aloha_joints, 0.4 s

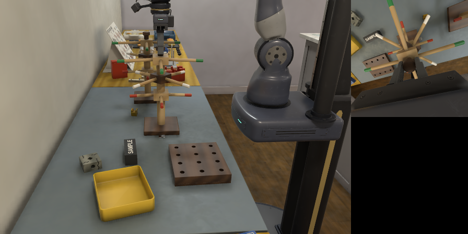R joints 11 16 93 0 71 170, 435 -69 1102, 0 0 -100, -1 -100 0, 30. Torso joints 550. Base. Camera 462 1009 1323, -7 -91 -40, -100 7 1
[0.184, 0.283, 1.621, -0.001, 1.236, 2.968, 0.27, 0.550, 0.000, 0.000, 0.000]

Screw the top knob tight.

[0.184, 0.283, 1.622, -0.002, 1.236, 2.967, 0.41, 0.550, 0.000, 0.000, 0.000]
